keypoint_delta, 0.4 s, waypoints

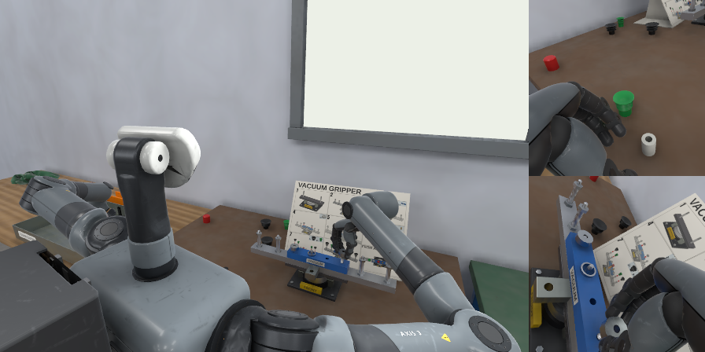R 236 496 761, 1 100 2, -39 -1 92, 19, tips 17 29 123, 25 64 125, 6 65 124, -14 43 57. L -507 595 971, 31 87 -38, -79 1 -61, 37, tips 17 -20 123, 26 -73 125, 6 -73 124, -13 -40 67. Base. Camera 648, 0 31 95, 100 1 0

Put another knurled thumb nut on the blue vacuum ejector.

R502506507488500512500501484t504532487i499484495m500483492r500500500 L500500500504500503497500497t500500500i500500500m500500500r500500500
